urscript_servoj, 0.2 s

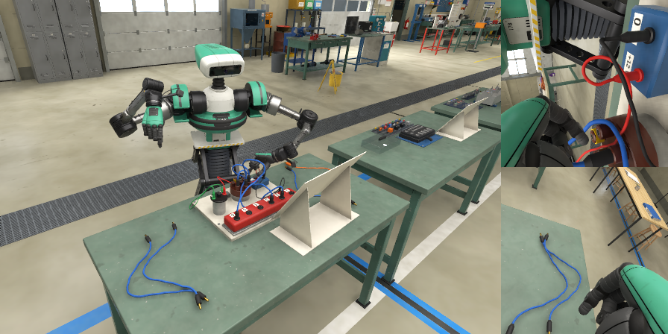R joints 66 64 -22 115 65 -105 39, 467 -324 391, 1 1 -100, 99 -14 1, 16, tips 15 25 124, 16 68 125, 6 44 74, -10 40 66, -21 39 60. L joints 61 60 -69 106 129 -73 -150, 383 91 142, 25 -73 -64, 96 29 4, 21, tips 15 -22 124, 15 -72 125, 7 -44 74, -10 -40 66, -22 -40 59. Torso joints 284. Base. Camera 1649 -332 917, -83 27 -48, 29 96 4
servoj([1.1505, 1.1091, -0.3891, 2.0021, 1.1429, -1.8368, 0.6735]) # right
rq_move(214) # right
set_thumb([0.015, 0.025, 0.124]) # right
set_index([0.016, 0.068, 0.125]) # right
set_middle([0.006, 0.044, 0.074]) # right
set_ring([-0.010, 0.040, 0.066]) # right
set_little([-0.021, 0.039, 0.060]) # right
servoj([1.0595, 1.0427, -1.2101, 1.8457, 2.2563, -1.2760, -2.6181]) # left
rq_move(201) # left
set_thumb([0.015, -0.022, 0.124]) # left
set_index([0.015, -0.072, 0.125]) # left
set_middle([0.007, -0.044, 0.074]) # left
set_ring([-0.010, -0.040, 0.066]) # left
set_little([-0.022, -0.040, 0.059]) # left
set_torso([0.284])
set_base([0.000, 0.000, 0.0000])

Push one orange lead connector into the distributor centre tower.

rq_move(215) # right
set_thumb([0.015, 0.026, 0.124]) # right
set_index([0.015, 0.068, 0.125]) # right
servoj([1.0581, 1.0578, -1.2034, 1.8576, 2.2630, -1.2816, -2.6178]) # left
rq_move(199) # left
set_thumb([0.015, -0.021, 0.124]) # left
set_index([0.015, -0.073, 0.125]) # left
set_little([-0.021, -0.039, 0.060]) # left
